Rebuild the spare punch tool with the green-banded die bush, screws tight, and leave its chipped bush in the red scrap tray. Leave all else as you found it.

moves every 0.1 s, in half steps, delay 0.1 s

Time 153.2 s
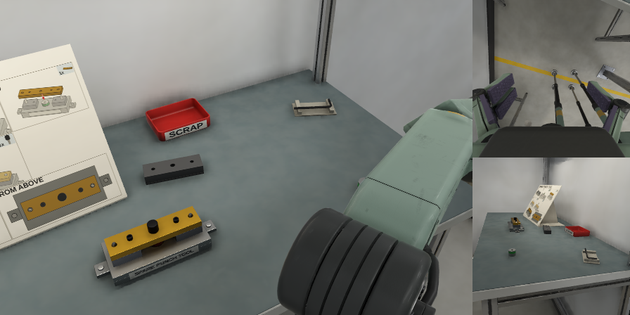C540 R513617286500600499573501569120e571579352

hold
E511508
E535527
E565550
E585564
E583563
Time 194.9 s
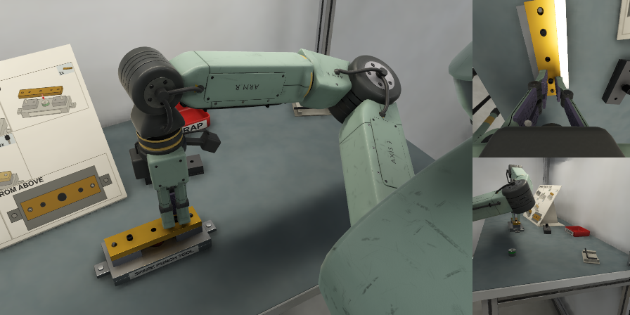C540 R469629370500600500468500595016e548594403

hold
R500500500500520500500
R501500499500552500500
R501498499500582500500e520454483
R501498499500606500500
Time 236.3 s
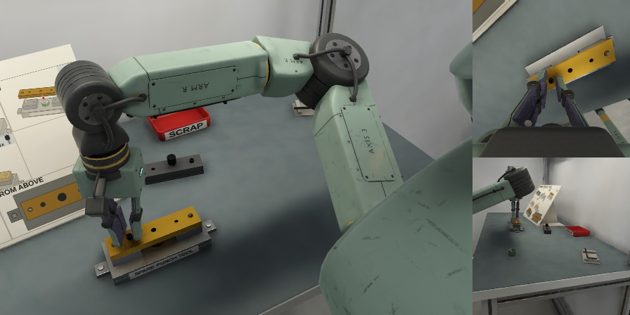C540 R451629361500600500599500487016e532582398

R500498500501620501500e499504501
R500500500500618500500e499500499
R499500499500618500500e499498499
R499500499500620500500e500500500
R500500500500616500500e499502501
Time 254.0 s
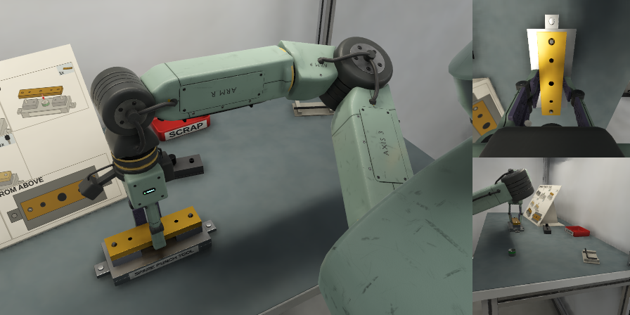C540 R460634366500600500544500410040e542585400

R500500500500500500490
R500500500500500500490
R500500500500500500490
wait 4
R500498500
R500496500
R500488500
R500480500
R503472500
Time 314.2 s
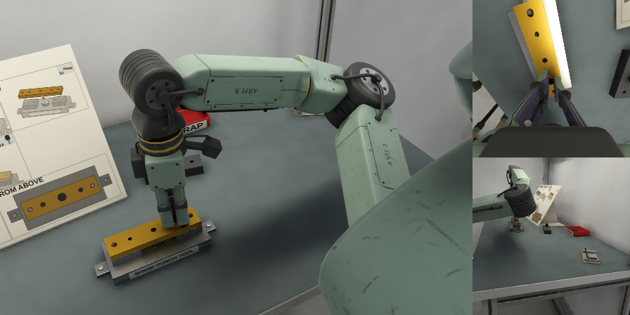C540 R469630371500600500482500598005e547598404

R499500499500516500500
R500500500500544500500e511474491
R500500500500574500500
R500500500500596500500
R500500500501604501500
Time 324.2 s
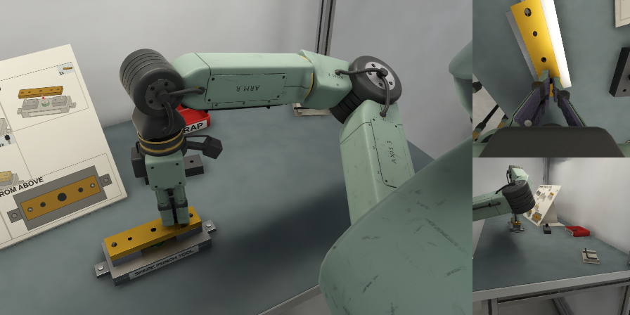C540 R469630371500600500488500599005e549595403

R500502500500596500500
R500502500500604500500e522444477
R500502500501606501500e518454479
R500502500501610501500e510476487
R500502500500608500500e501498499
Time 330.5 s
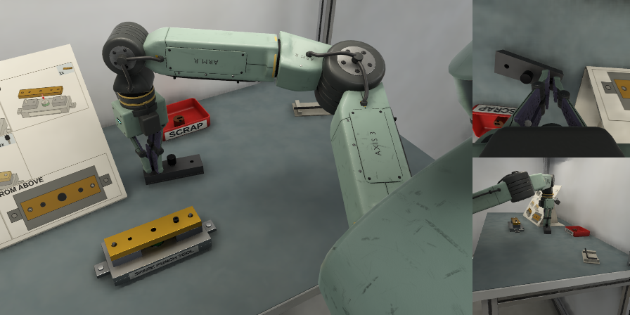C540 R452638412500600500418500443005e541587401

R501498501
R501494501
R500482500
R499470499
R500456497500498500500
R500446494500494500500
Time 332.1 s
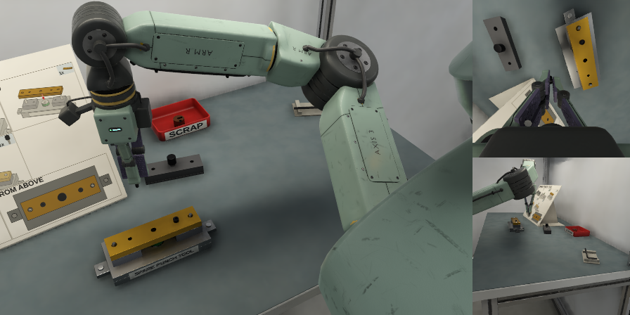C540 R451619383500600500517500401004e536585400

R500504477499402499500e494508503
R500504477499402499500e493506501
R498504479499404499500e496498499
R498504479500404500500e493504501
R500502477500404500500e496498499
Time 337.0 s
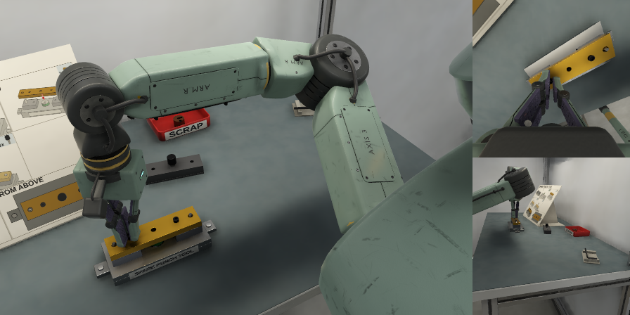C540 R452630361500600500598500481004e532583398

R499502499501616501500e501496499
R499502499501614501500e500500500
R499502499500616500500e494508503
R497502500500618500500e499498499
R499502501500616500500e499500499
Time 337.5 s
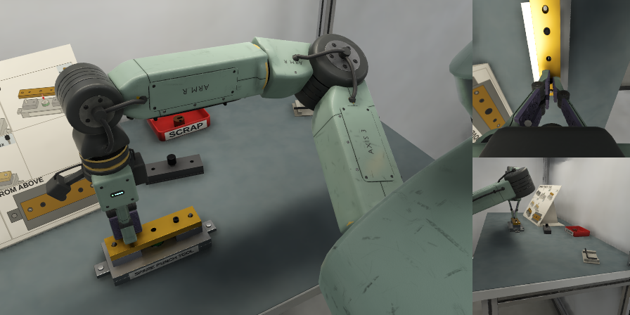C540 R451630361500600500528500404004e532583398

R499502501500616500500e497508503
R499502501500616500500e500500500
R499502501501616501500e499502501
R499502501501614501500e501496499
R499502501500614500500e500500500
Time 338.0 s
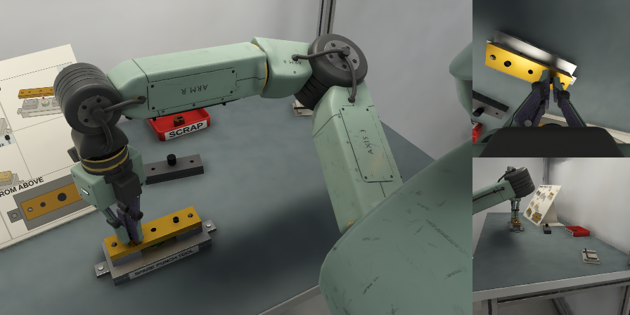C540 R451630361500600500428500431004e532583398

R499502501500616500500e497508503
R500502500500618500500e501500501
R501502501500614500500e501502501
R501502501501612501500e506492497
R500502500501600501500
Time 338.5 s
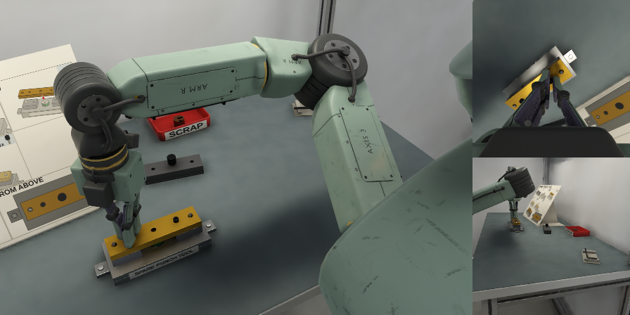C540 R451630361500600500405500532004e532583398

R500502500500582500500
R500502500500546500500
R500502500500516500500
hold
hold
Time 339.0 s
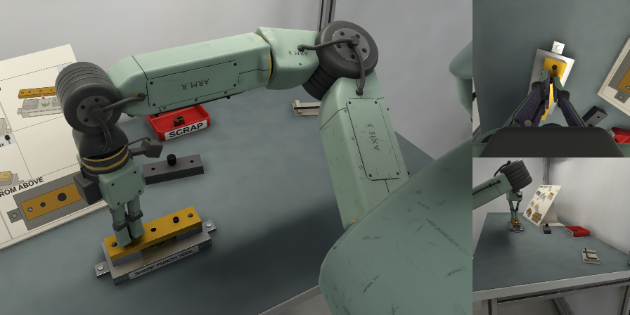C540 R451630361500600500432500574004e534577396

R500502500500500500510
hold
R500502500500498500500
hold
hold
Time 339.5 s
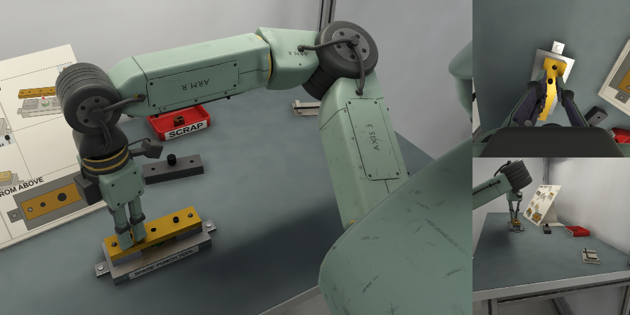C540 R451630361500600500432500574016e534577396

hold
R500498500500484500500
R501496499500454500500
R500496497500424500500e486538517
R499498499500404500500
R500500500499394499500
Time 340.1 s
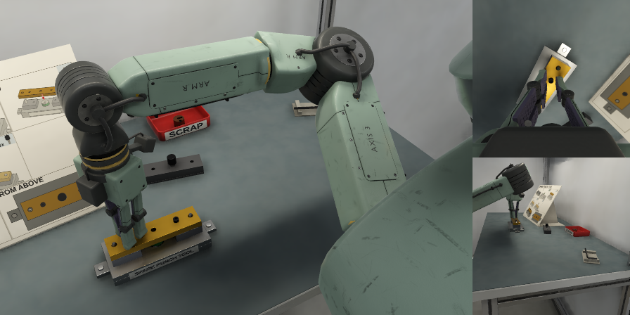C540 R451629361500600500408500540016e532584399

R500500500500390500500
R501500499500390500500
R501500499501390499500e490516504
R500502500501392499500e497500500
R500500500500390500500e499498499
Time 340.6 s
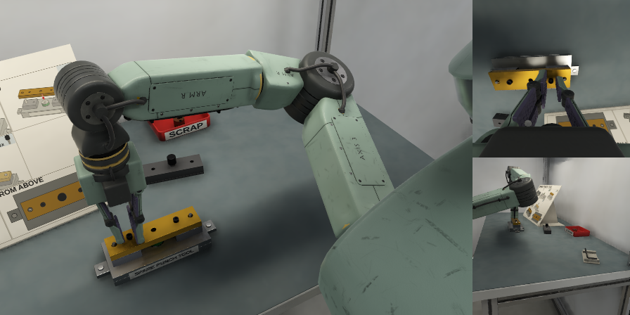C540 R451629361500600500418500442016e529591401

R500500500500390500500e504494499
R500500500500392500500e500502500
R501500501500390500500e500500500
R501500501499392499500e499506501
R501500501500390500500e499498499
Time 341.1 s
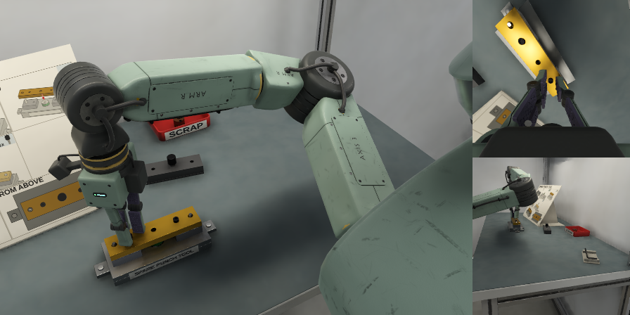C540 R451629361500600500497500400016e529591401

R500500500500390500500e500500500
R500500500500388500500e501494499
R500500500500390500500e497504500
R500500500500390500500e500500500
R500500500499390499500e501496499
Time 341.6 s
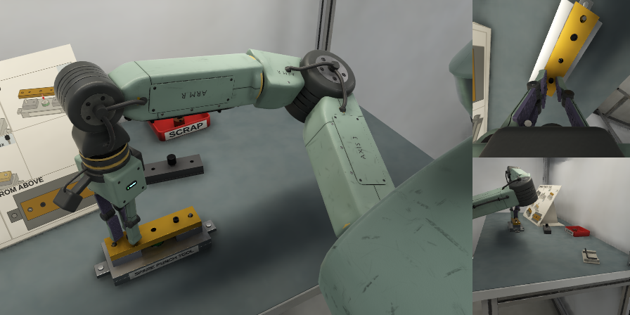C540 R451629361500600500585500447016e529591401

R500500500501390499500e501496499
R499500501500390500500e497502500
R499500501500392500500e499504501
R500500500500390500500e501496499
R500502500500398500500e501498499
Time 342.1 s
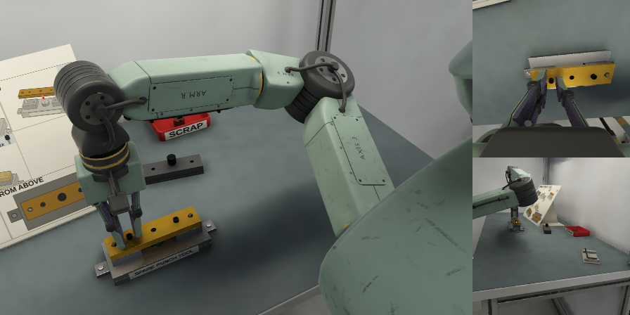C540 R451629361500600500589500545016e529591401

R500502500501412499500
R500502500501440499500e496504501
R500502500499474499500
R500500500500494500484
R500500500500500500500
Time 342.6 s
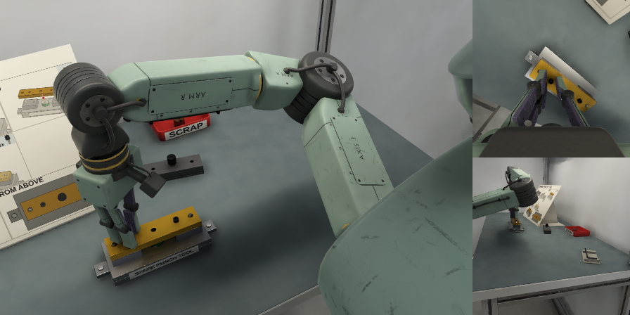C540 R451630361500600500542500591016e529591401

R500500500
hold
hold
hold
R499500499500516500500
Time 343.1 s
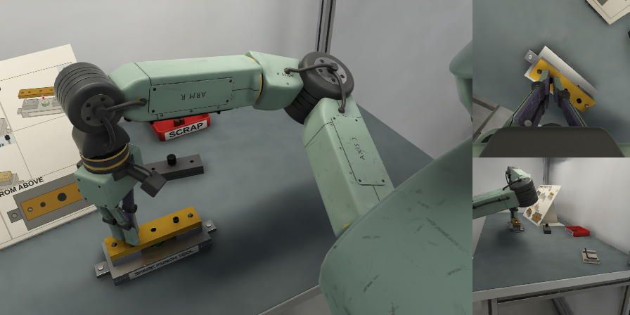C540 R451630361500600500542500591005e529591401

R500500500499548501500
R500500500499578501500
R500500500501600501500e520452483
R500500500503608500500e514462486
R500500500501610501500e507482493
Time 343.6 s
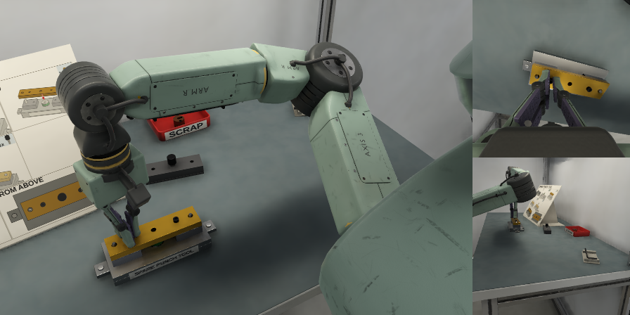C540 R452630361500600500582500557004e532585399

R499500499500612500500e500498500
R499500499500610500500e501494499
R499500499501610501500e500500500
R499500499501612501500e500500500
R499500499501614501500e501498499
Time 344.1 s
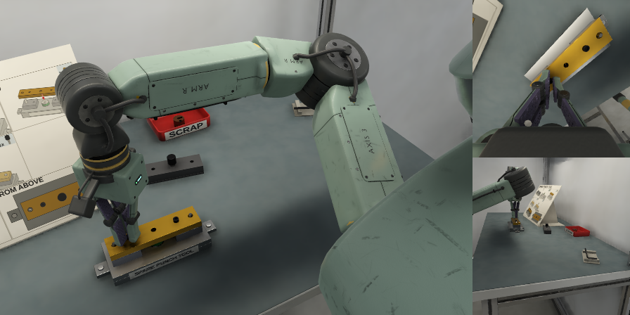C540 R452630361500600500585500448004e532583398

R499500499501612501500e500500500
R500500500501612501500e501496499
R499500501500612500500e499502501
R499500501500610500500e497508503
R499500501501612501500e500500500
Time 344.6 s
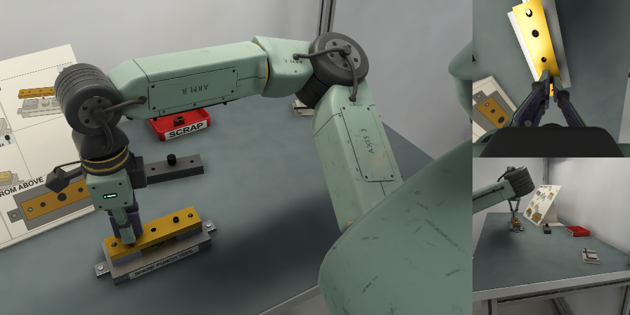C540 R451630361500600500508500400004e532582398

R499500501501612501500e499502501
R499500501501612501500e501496499
R499500501500610500500e500500500
R499500501500612500500e500500500
R500500500501610501500e501498499
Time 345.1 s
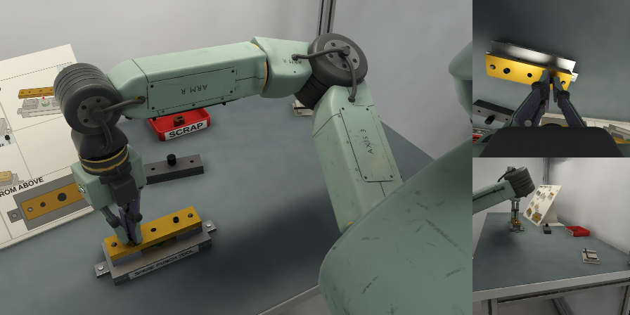C540 R451630361500600500412500453004e532583398

R500500500501612501500e501502501
R501500501500610500500e503494497
R501500501500610500500e506486494
R500500500500602500500e503492497
R500500500500592500500
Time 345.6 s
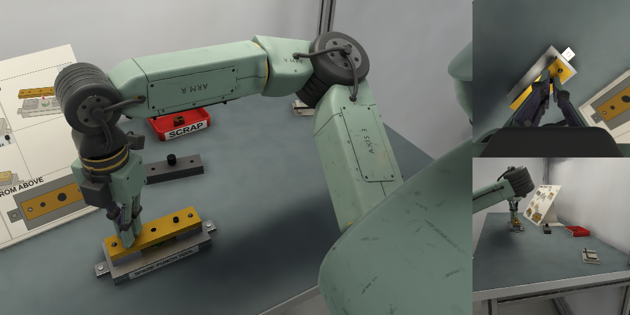C540 R451630361500600500410500543004e533581398

R500500500500564500500e507482493
R500500500500528500500
hold
hold
R500500500500500500510
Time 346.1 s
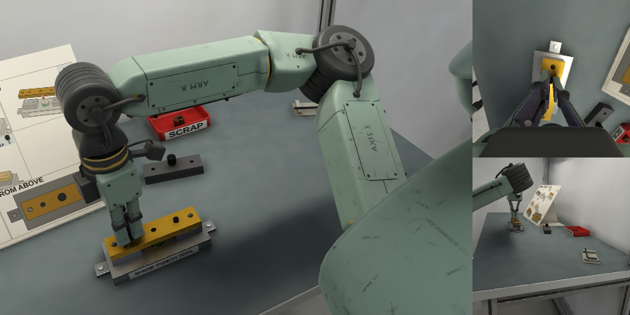C540 R451630361500600500441500580004e533579397

hold
hold
hold
R500500500500494500500
R500498497500466500500
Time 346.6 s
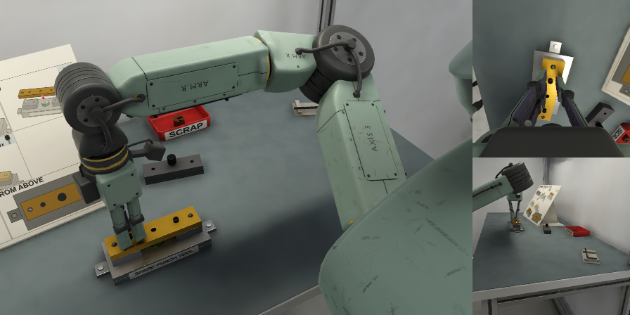C540 R451630361500600500441500580016e533579397

R500496497500434500500
R501498499500410500500
R500498500500394500500e482550519
R500500500500386500500
R500502500499386499500e486530509
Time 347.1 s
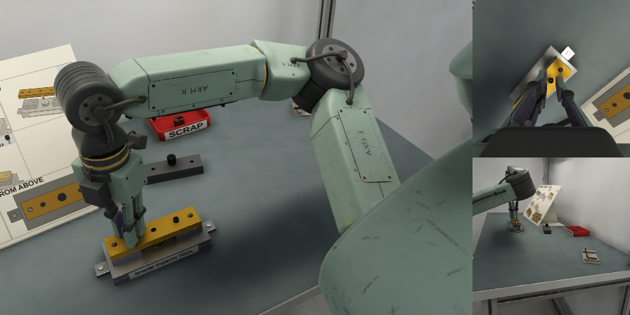C540 R451629361500600500404500528016e531587400

R501500499499384499500e492514503
R500498500500386500500e501496499
R500500500500386500500e500498500
R500500500500384500500e501496499
R500500500500384500500e501496499
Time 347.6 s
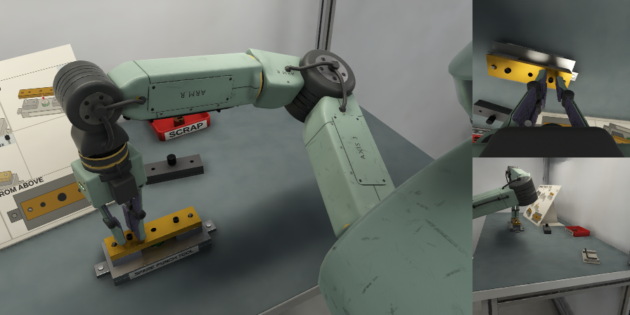C540 R451629361500600499439500421016e529590401

R501500501500386500500e500500500
R503500500500384500500e499504501
R500500500500388500500e499506501
R500500500500388500500e501498499
R500500500500384500500e500500500
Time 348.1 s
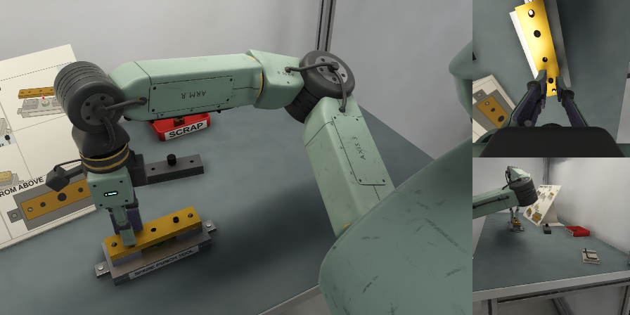C540 R451629361500600500540500409016e529591401

R500500500500384500500e501496499
R500502500500388500500e500500500
R501502501501400499500e501496499
R501504501500422500500e497504500
R500502500499452499500
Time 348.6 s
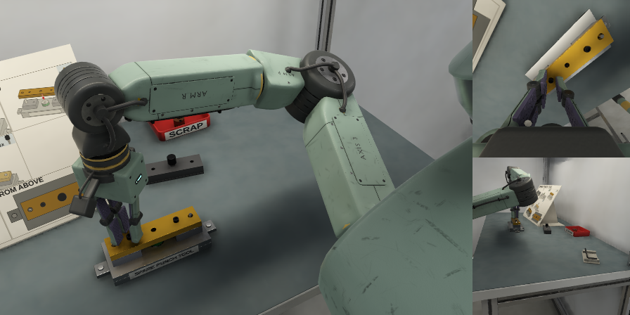C540 R451630361500600501599500485016e529591401

R499500501500484500484
R500500500500498500500
hold
hold
hold
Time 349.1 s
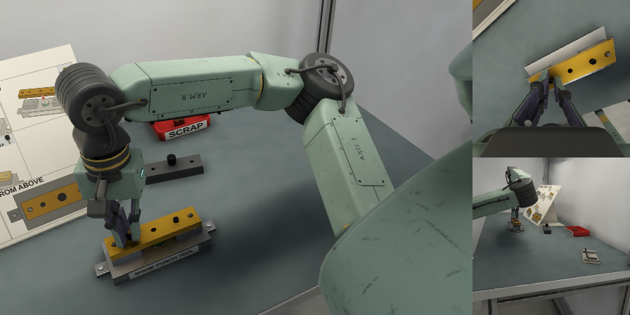C540 R452630361500600500600500499006e529592401

hold
R497500500500506500500
R499500501500534500500
R500500500501566501500
R500500500501590501500
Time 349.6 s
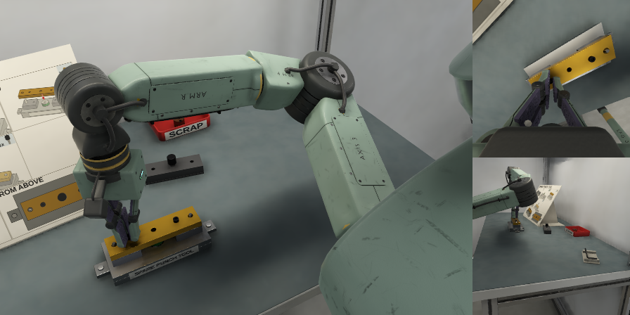C540 R452630361501600500599499488004e529591401

R499500499501608501500
R499500499500614500500e507474490
R499500499500612500500e501490496
R500500500501614501500e500496497
R499500501501616501500e500500500
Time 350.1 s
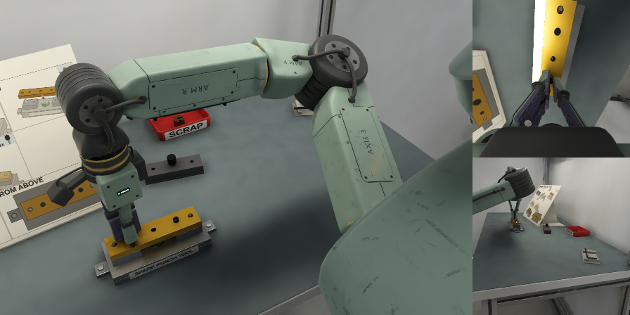C540 R451630361500600500547499412004e532583398

R499500501500616500500e497500500
R499500501500614500500e496504501
R499500501501612501500e497502500
R499500501501612501500e500496497
R499500501500614500500e500500500
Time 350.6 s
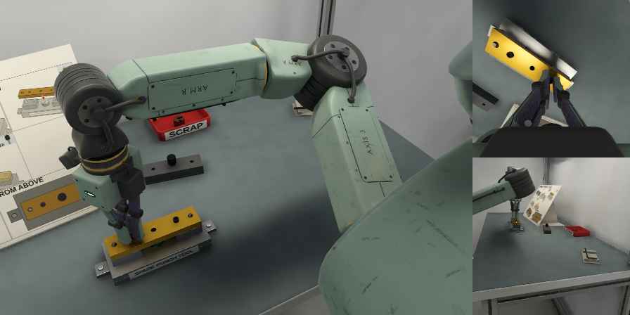C540 R451630361500600500444500417004e532583399

R499500501500614500500e501494499
R500500500500616500500e500498500
R500500500500616500500e497508503
R500500500500614500500e500500500
R501500501500610500500
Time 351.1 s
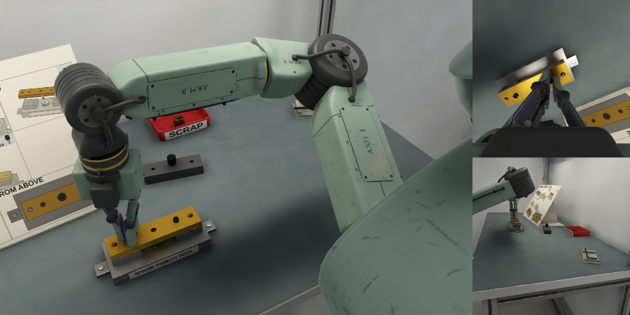C540 R451630361500600500401500511004e532583399

R500500500500600500500e513464484
R500500500500582500500e503494497
R500500500500546500500e494514506
hold
hold
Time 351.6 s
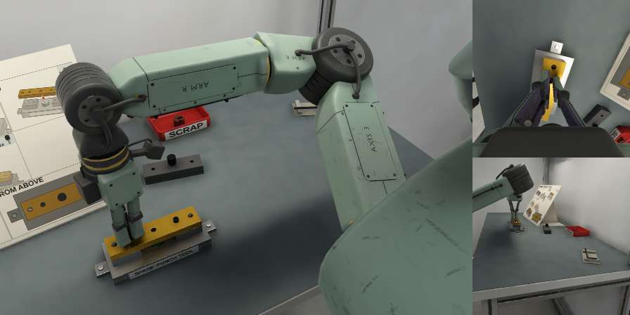C540 R451630361500600500438500579004e533580397

hold
R500500500500500500510
hold
hold
hold
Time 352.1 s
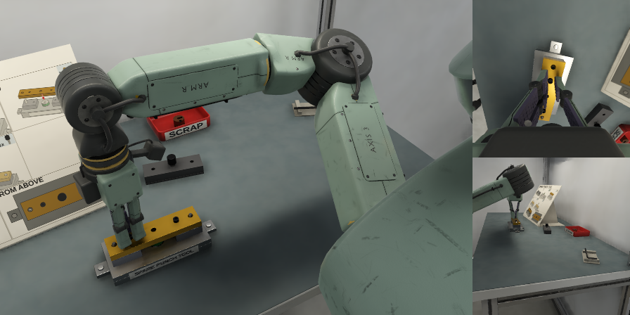C540 R451630361500600500439500579015e533580397

R501498499500484500500
R500496497500454500500
R500496497500426500500
R500498500500408500500e482544516
R500500500500396500500
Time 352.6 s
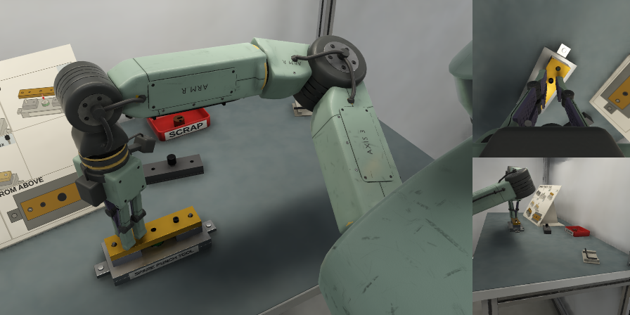C540 R451629361500600500413500549016e532583399

R500502500500394500500e483532509
R500500500501394499500e494510503
R500500500501394499500e497502500
R500500500500392500500e500500500
R500500500499394499500e499504501
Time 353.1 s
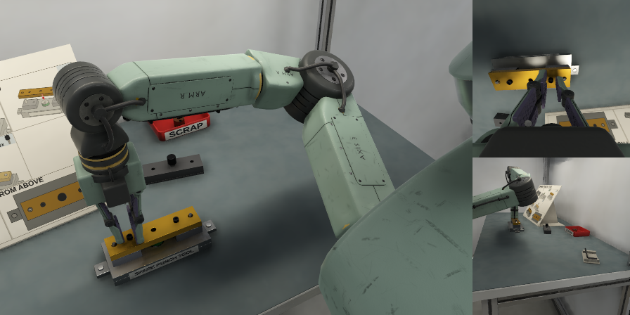C540 R451629361500600500417500444016e529591401

R501500499500392500500e500502500
R501500499500394500500e504494499
R501500501500394500500e500500500
R501500501500394500500e503498500
R500502500500400500500e500502500
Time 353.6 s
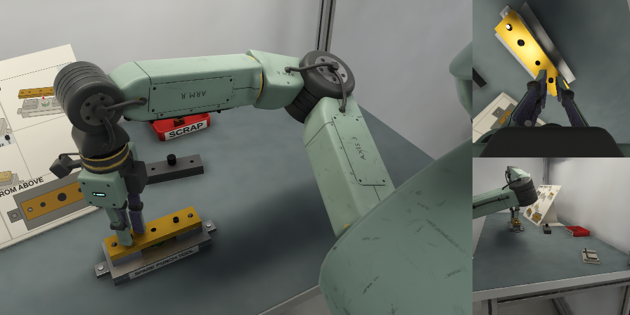C540 R451629361500600500503500400016e529591401

R500504500500414500500e497510503
R500506500499442499500e499504501
R500504500500474500500
R500500500500494500484
hold
